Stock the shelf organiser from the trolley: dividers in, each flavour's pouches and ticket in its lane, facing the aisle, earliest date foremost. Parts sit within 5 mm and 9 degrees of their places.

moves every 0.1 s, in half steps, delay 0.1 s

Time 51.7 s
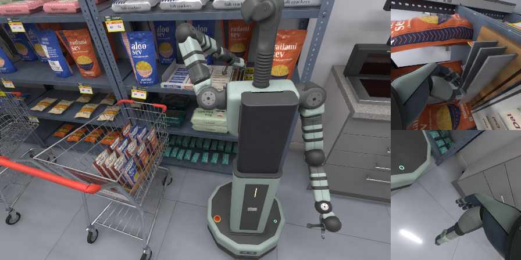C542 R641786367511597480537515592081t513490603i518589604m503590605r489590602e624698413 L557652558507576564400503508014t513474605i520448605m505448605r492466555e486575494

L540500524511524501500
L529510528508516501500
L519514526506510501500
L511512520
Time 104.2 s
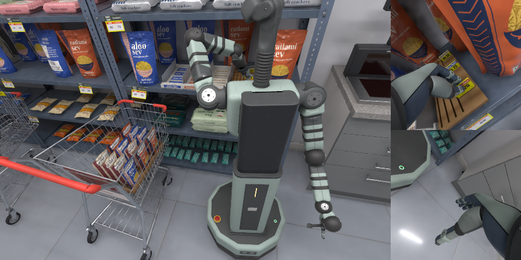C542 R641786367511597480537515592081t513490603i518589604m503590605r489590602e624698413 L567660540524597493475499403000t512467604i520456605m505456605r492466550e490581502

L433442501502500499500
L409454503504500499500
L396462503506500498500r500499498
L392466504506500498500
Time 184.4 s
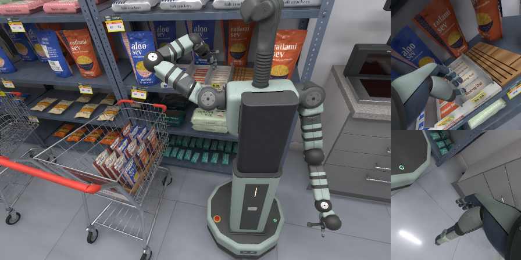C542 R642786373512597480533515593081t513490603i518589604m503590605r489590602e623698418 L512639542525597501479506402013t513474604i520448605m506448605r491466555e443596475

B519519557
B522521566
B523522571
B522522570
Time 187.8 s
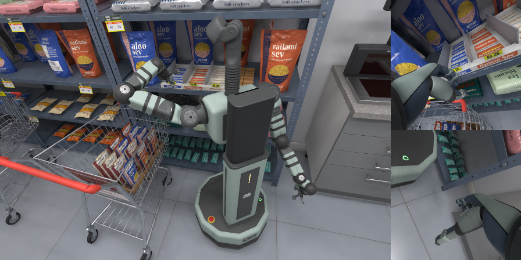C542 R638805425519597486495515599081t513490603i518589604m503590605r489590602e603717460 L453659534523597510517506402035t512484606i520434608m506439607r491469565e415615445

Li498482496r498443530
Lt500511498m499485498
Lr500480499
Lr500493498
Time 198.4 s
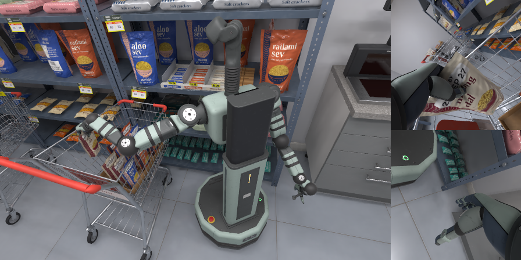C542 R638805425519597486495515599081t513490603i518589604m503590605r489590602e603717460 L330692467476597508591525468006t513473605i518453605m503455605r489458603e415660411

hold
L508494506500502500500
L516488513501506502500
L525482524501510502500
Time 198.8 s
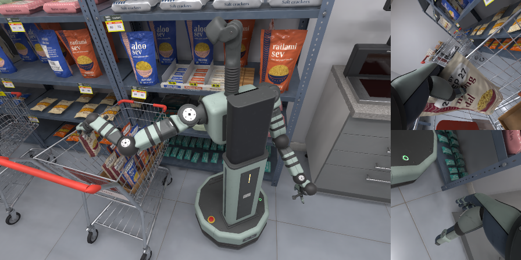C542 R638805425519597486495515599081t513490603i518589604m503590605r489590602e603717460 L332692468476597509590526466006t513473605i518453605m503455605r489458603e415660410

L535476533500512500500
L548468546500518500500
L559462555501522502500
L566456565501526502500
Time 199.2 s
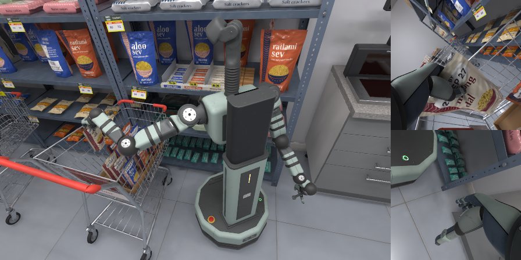C542 R638805425519597486495515599081t513490603i518589604m503590605r489590602e603717460 L341686478477596513585527455006t513473605i518453605m503455605r489458603e415660411

L573454569501528502500
L574452571501528502500
L576450572500528500500
L576450572500530500500
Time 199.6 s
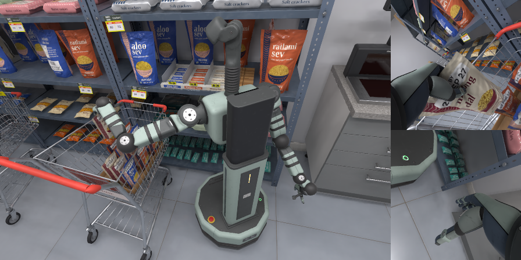C542 R638805425519597486495515599081t513490603i518589604m503590605r489590602e603717460 L356676493479596518574528439006t513472605i518453605m503455605r489458603e412656415

L576452572501530502500
L576452572501530502500
L576450572501530502500
L574452571501528502500
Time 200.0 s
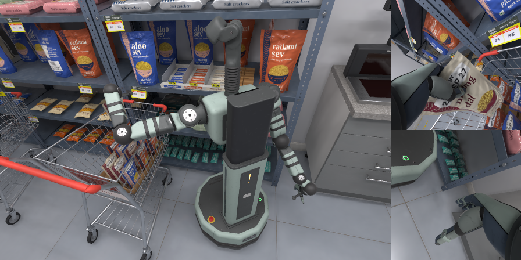C542 R638805425519597486495515599081t513490603i518589604m503590605r489590602e603717460 L372665509483596523558529424006t513472605i518453605m503455605r489458603e410648421

L576452570501528502500
L581452563501528502500
L584452558501528502500
L589452551501528502500
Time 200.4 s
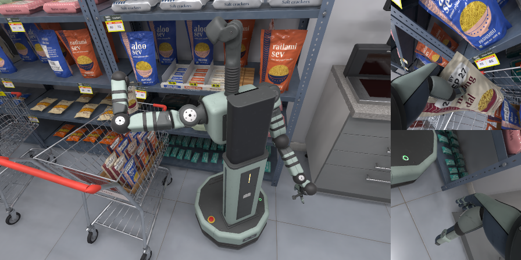C542 R638805425519597486495515599081t513490603i518589604m503590605r489590602e603717460 L388655523487595527541530414006t513472605i518453605m503455605r489458603e408639429

L592454546503528500500
L595454536502528499500
L598454531502528499500
L601454528503526500500
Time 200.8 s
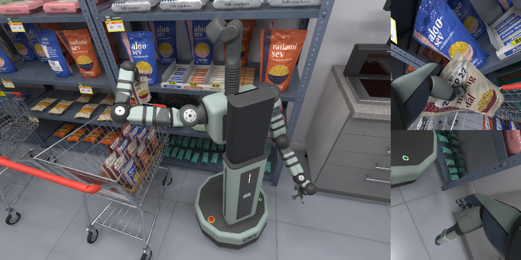C542 R638805425519597486495515599081t513490603i518589604m503590605r489590602e603717460 L409646532493595531523531408006t513472605i518453605m503455605r489458603e409631435

L603456527503526500500
L604454528503526500500
L603456527501526502500
L601456525501526502500
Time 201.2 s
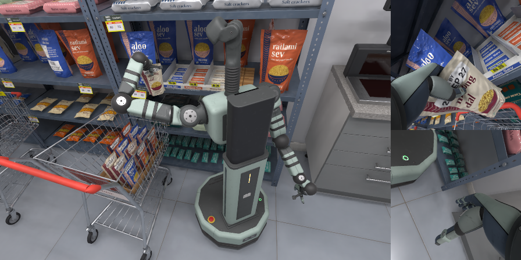C542 R638805425519597486495515599081t513490603i518589604m503590605r489590602e603717460 L430636538498594533504533406006t513472605i518453605m503455605r489458603e412621442

L603458524503526500500e518462540
L605460520502524499500e520464540
L598466515502520499500e522466536
L560476507502512499500
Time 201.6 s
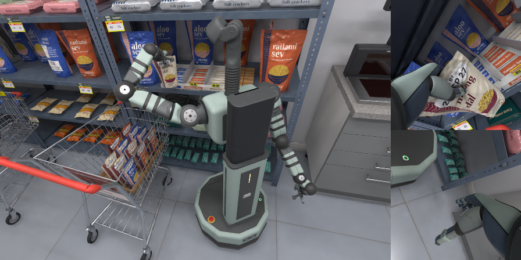C542 R638805425519597486495515599081t513490603i518589604m503590605r489590602e603717460 L452628543504594534488534407006t513472605i518453605m503455605r489458603e416613451

L523490502
hold
hold
hold
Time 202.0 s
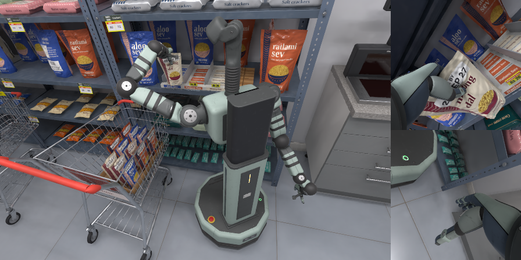C542 R638805425519597486495515599081t513490603i518589604m503590605r489590602e603717460 L455627543505594534487535407006t513472605i518453605m503455605r489458603e417612452

hold
L499500498
L497500497
hold
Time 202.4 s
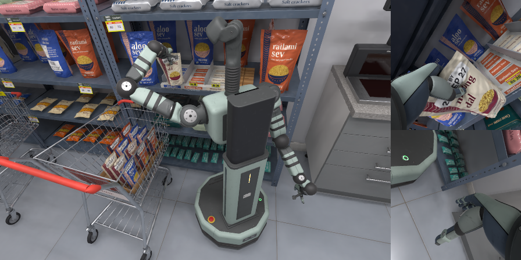C542 R638805425519597486495515599081t513490603i518589604m503590605r489590602e603717460 L454627543505594534487535407006t513472605i518453605m503455605r489458603e417612451

L502498499
hold
hold
L545486501501508502500
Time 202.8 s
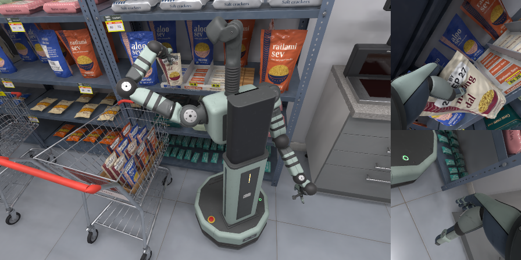C542 R638805425519597486495515599081t513490603i518589604m503590605r489590602e603717460 L454627543505594534487535407006t513472605i518453605m503455605r489458603e417612451

L591472503503514500500
L615468504503516500500
L615472501503514500500
L611476496503512500500
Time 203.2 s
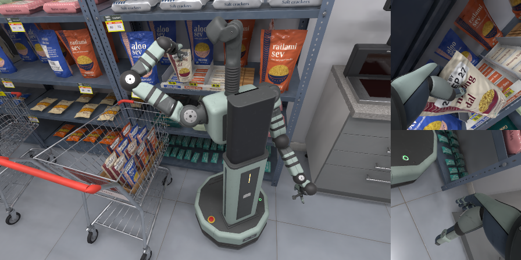C542 R638805425519597486495515599081t513490603i518589604m503590605r489590602e603717460 L476621544509593535477536410006t513472605i518453605m503455605r489459603e424604458

L611480493503508497500e546462537
L612486491503504497500e552462538
L609492490504502499500
L604496497504500499500
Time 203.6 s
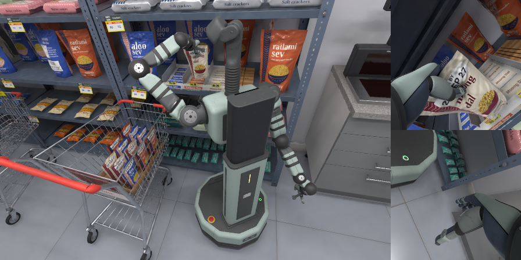C542 R638805425519597486495515599081t513490603i518589604m503590605r489590602e603717460 L499618543511592537474539412006t513472605i518453605m503455605r489459603e436595465

L594504508503498497500
L580510522502496499500
L566514536502496499500
L553518552e555498551
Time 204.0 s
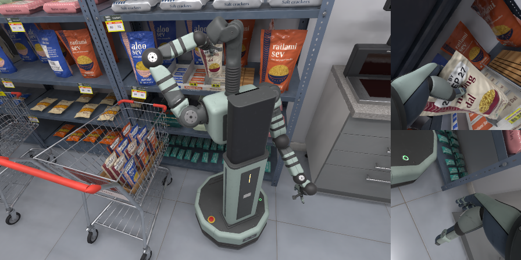C542 R638805425519597486495515599081t513490603i518589604m503590605r489590602e603717460 L518619548510592539476540412006t513472605i518453605m503455605r489459603e450589473

L539520563e545508554
L527520571e539512551
L522518573e538516546
L520518572e537518545
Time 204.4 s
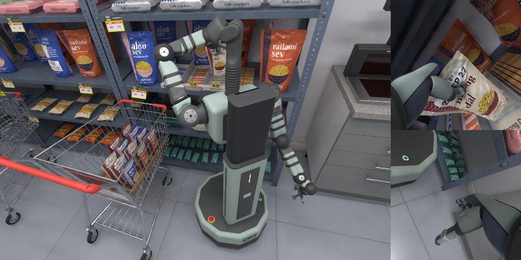C542 R638805425519597486495515599081t513490603i518589604m503590605r489590602e603717460 L525624563510592539477540411006t513472605i518453605m503455605r489459603e459591484

L519518567e537520542
L519518567e538522539
L518516566e539522538
L518516566e542524538
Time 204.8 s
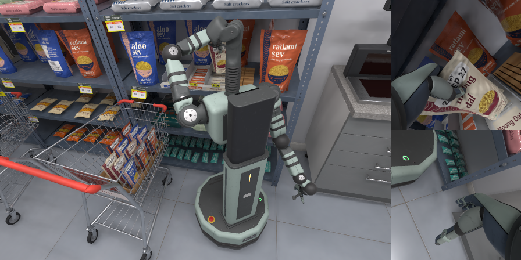C542 R638805426519597486495515599081t513490603i518589604m503590605r489590602e603717460 L529628578510592539477540411006t513472605i518453605m503455605r489459603e468596492

L518516566
L518516560
L515514553
L512510542
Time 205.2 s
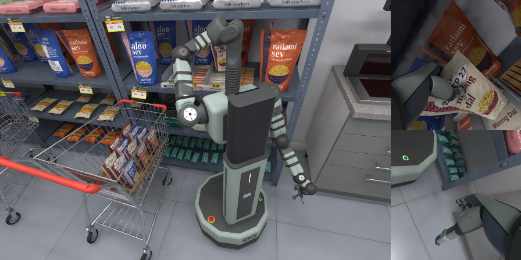C542 R638805425519597486495515599081t513490603i518589604m503590605r489590602e603717460 L533632592510592539476540412006t513472605i518453605m503455605r489459603e477601499

L510508534
L505504522
L503502513
L501498504
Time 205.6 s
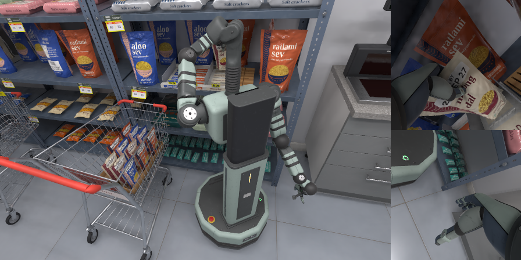C542 R638805425519597486495515599081t513490603i518589604m503590605r489590602e603717460 L534633598510591539476540412006t513472605i518453605m503455605r489459603e483605502

hold
hold
hold
hold
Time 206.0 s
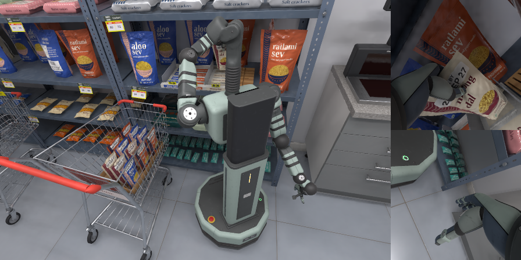C542 R638805425519597486495515599081t513490603i518589604m503590605r489590602e603717460 L535633598510591539476541412006t513472605i518453605m503455605r489459603e483605502

hold
L496496495
hold
hold
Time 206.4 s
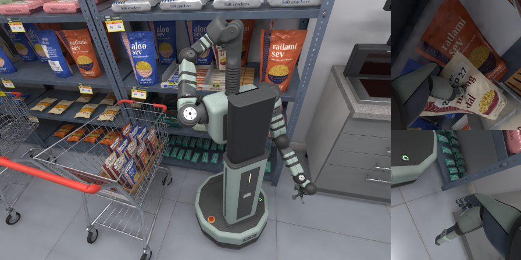C542 R638805425519597486495515599081t513490603i518589604m503590605r489590602e603717460 L534633598510591539477541412006t513472605i518453605m503455605r489459603e483604502

hold
hold
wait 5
L497498497
L496498498500502500500
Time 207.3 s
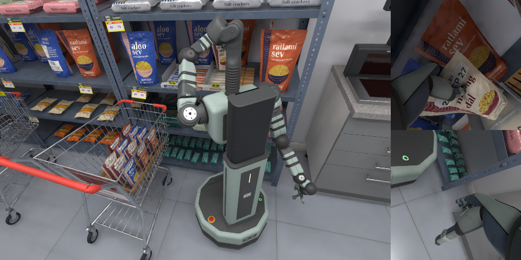C542 R638805425519597486495515599081t513490603i518589604m503590605r489590602e603717460 L534633598510591539476541412006t513472605i518453605m503455605r489459603e483604502

L494500499500504500500
L492500499500504500500
L490502500502506499500
L488502502502508499500
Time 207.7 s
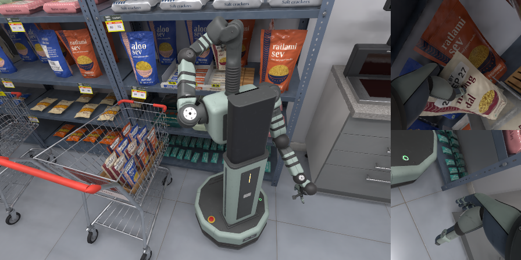C542 R638805425519597486495515599081t513490603i518589604m503590605r489590602e603717460 L533633598512591539474541413006t513472605i518453605m503455605r489459603e480605502

L487504503500510500500
L487506503500510500500
L488508502500508500500
L492510499500506500500
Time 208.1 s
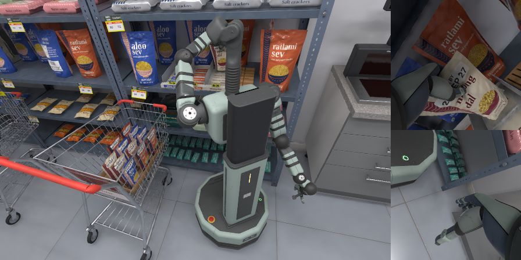C542 R638805425519597486495515599081t513490603i518589604m503590605r489590602e603717460 L531635600514591538468541415006t513472605i518453605m503455605r489459603e476606503

L493514498
L496514498500502500500
L499512498
L500510500
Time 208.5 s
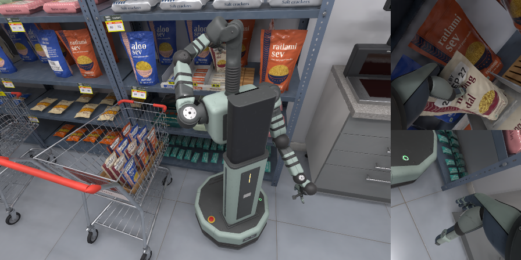C542 R638805425519597486495515599081t513490603i518589604m503590605r489590602e603717460 L530639600515591538466540415006t513472605i518453605m503455605r489459603e475608504

L503508503
L507506505
L509504508
L509502508
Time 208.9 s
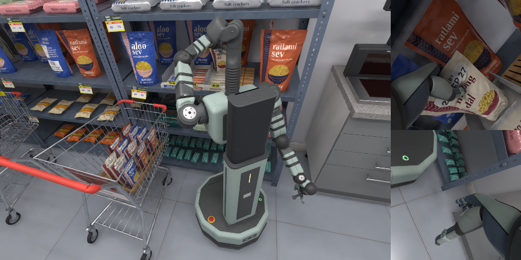C542 R638805425519597486495515599081t513490603i518589604m503590605r489590602e603717460 L531640601515591538466540415006t513472605i518453605m503455605r489459603e477609505

L509500508
L509500508
L505500506
L503500503
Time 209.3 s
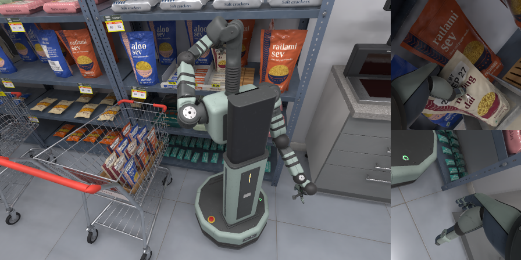C542 R638805425519597486495515599081t513490603i518589604m503590605r489590602e603717460 L533641604515592538466540415006t513472605i518453605m503455605r489459603e480610506

L500498500
hold
hold
hold
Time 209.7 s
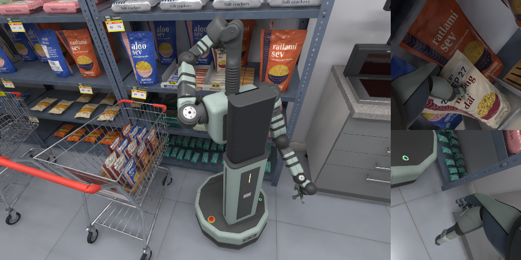C542 R638805425519597486495515599081t513490603i518589604m503590605r489590602e603717460 L534641604515591538466540415006t513472605i518453605m503455605r489459603e481611506

hold
Lr500500499
Lt500499500i500498500m500496501r500495500
Lt499505500i500492500m500490501r500491500
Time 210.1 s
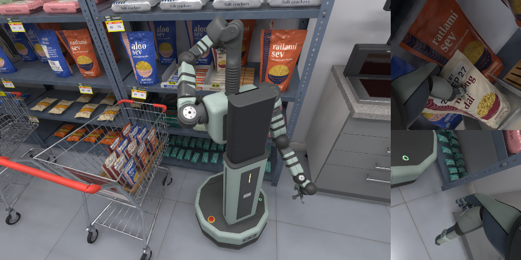C542 R638805425519597486495515599081t513490603i518589604m503590605r489590602e603717460 L534641604515591538466540415007t513472605i518452605m503454605r489458602e481611506

Lt499508500i500489500m500487501r500482501
Lt499508500i500490500m500490500r501486500
Lr501492499
Li500498500r500497499
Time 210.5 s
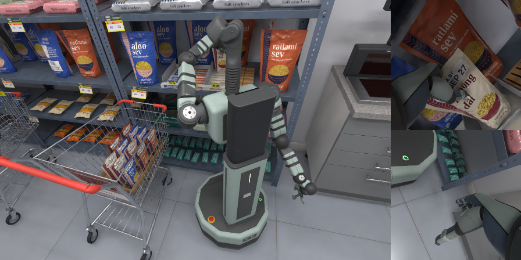C542 R638805425519597486495515599081t513490603i518589604m503590605r489590602e603717460 L534641604515591538466540415026t512480605i518441605m503442605r490442603e481611506

hold
Lr500499500
hold
Lt500501500i500499500m500499500r500499500
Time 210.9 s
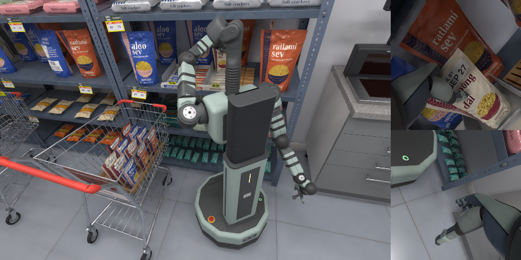C542 R638805425519597486495515599081t513490603i518589604m503590605r489590602e603717460 L534641604515591538466540415027t512481605i518441605m503441605r490441602e481611506

L500490497502498499500t500504500i500496500m500495500r500495500
L500480497503496497500t500505500i500495500m500494500r500494500
L499464496506494498500
L499452496509490498500r500498500
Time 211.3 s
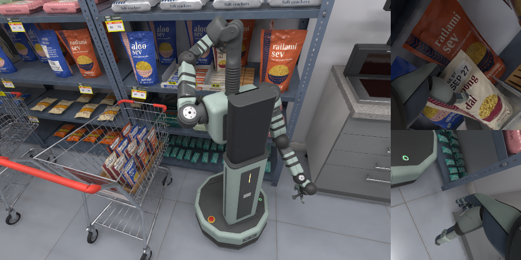C542 R638805425519597486495515599081t513490603i518589604m503590605r489590602e603717460 L534637604515590540469543415036t512485605i518436605m503436605r490435602e481609505

L499442493509488498500
L498440488509488498500
L493446472510490497500
L485456453507492496500e461468475
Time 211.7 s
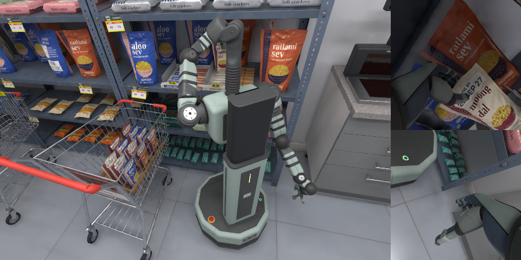C542 R638805425519597486495515599081t513490603i518589604m503590605r489590602e603717460 L533625602512587547477549416038t512486605i518436605m503435605r490435602e483604501

L477468428506496498500e438464469
L473478411504498499500e427462459
L470484401
L470486398503500500500
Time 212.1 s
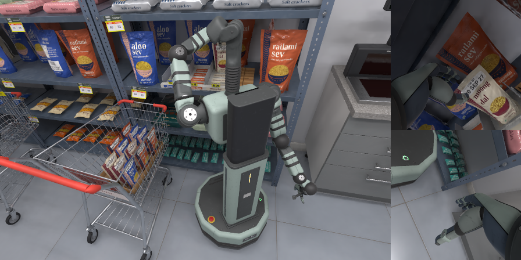C542 R638805425519597486495515599081t513490603i518589604m503590605r489590602e603717460 L528620585513585551480552417038t512486605i518436605m503435605r490435602e468596493

L473488398503500500500
L471488399503500500500
L472488406502500499500
L476490418
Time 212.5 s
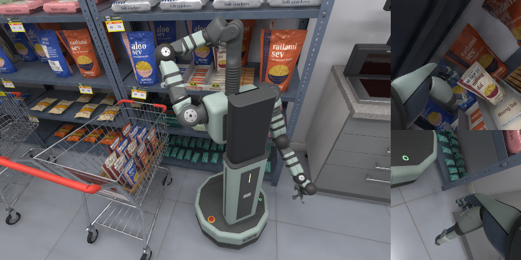C542 R638805425519597486495515599081t513490603i518589604m503590605r489590602e603717460 L523617564513584553480555419038t512486605i518436605m503435605r490435602e456590480

L483494442500500500500e472494469
L489496462
L494498484
hold
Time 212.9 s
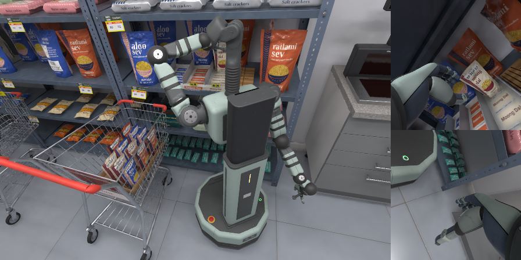C542 R638805425519597486495515599081t513490603i518589604m503590605r489590602e603717460 L520616554513584553480555419038t512486605i518436605m503435605r490435602e452589475

hold
hold
hold
L500502500
hold
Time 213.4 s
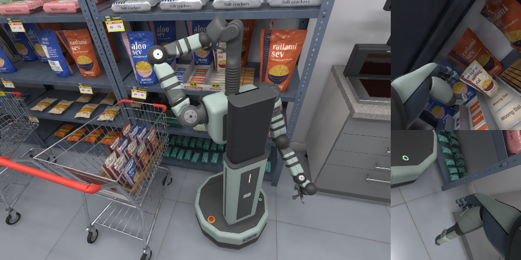C542 R638805425519597486495515599081t513490603i518589604m503590605r489590602e603717460 L520616555513584553480555419038t512486605i518436605m503435605r490435602e452589475

hold
L498500501
B495499503
B482497510
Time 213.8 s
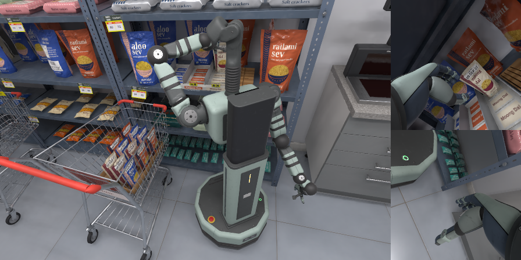C542 R638805425519597486495515599081t513490603i518589604m503590605r489590602e604717460 L520617555513584553480554418038t512486605i518436605m503435605r490435602e452589475

B467494519
B460493523
B463493521
B477496514
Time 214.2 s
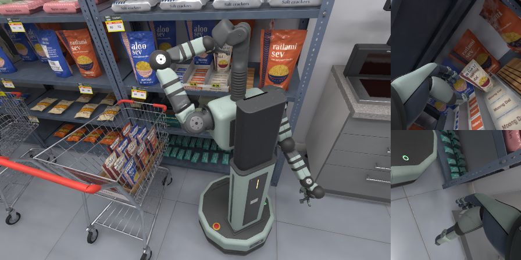C542 R647806418519597488489514598081t513490603i518589604m503590605r489590602e611717451 L523616539510583554485555418038t512486605i518436605m503435605r490435602e458589457

hold
hold
hold
hold
